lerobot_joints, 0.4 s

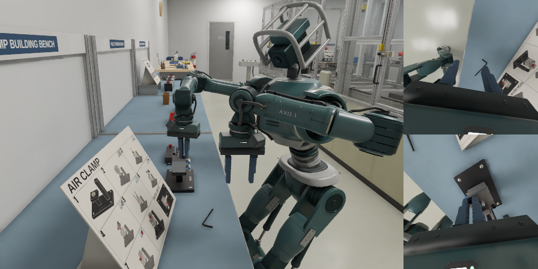R joints 103 7 -99 81 -76 86 11, 463 29 130, 0 -1 -100, 88 -48 0, 8. L joints 118 76 -104 114 101 -100 -64, 382 358 181, 1 0 -100, 98 -21 1, 50. Torso joints 336. Base. Camera 661 1001 517, -25 -92 -30, -97 26 0
{"right_j1.pos": 102.8, "right_j2.pos": 7.1, "right_j3.pos": -98.7, "right_j4.pos": 80.7, "right_j5.pos": -76.3, "right_j6.pos": 85.7, "right_j7.pos": 10.6, "right_grip.pos": 8, "left_j1.pos": 118.3, "left_j2.pos": 75.7, "left_j3.pos": -103.7, "left_j4.pos": 113.6, "left_j5.pos": 101.4, "left_j6.pos": -99.5, "left_j7.pos": -64.3, "left_grip.pos": 45, "t1.pos": 336.5, "forward.pos": 0.0, "left.pos": 0.0, "turn_left.pos": 0.0}

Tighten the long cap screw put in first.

{"right_j1.pos": 105.1, "right_j2.pos": 6.5, "right_j3.pos": -101.8, "right_j4.pos": 80.4, "right_j5.pos": -73.5, "right_j6.pos": 83.3, "right_j7.pos": 65.1, "right_grip.pos": 0, "left_j1.pos": 118.3, "left_j2.pos": 75.7, "left_j3.pos": -103.7, "left_j4.pos": 113.5, "left_j5.pos": 101.4, "left_j6.pos": -99.5, "left_j7.pos": -64.4, "left_grip.pos": 45, "t1.pos": 336.5, "forward.pos": 0.0, "left.pos": 0.0, "turn_left.pos": 0.0}
